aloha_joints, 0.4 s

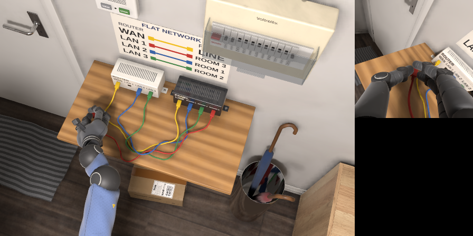R joints -19 25 21 117 -44 -31 104, 643 -453 84, 80 17 -58, 44 -83 35, 1, tips 0 -12 176, 15 6 176, -15 18 179. Torso joints 922. Base. Camera 34 -766 1432, 40 0 -91, 0 -100 0
[-0.336, 0.441, 0.365, 2.050, -0.772, -0.550, 1.820, 0.01, 0.000, -0.012, 0.176, 0.015, 0.006, 0.176, -0.015, 0.018, 0.179, 0.922, 0.000, 0.000, 0.000]

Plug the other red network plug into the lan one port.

[-0.289, 0.320, 0.341, 2.052, -0.489, -0.779, 1.659, 0.00, 0.000, -0.002, 0.172, 0.015, 0.002, 0.175, -0.015, 0.005, 0.174, 0.922, 0.000, 0.000, 0.000]
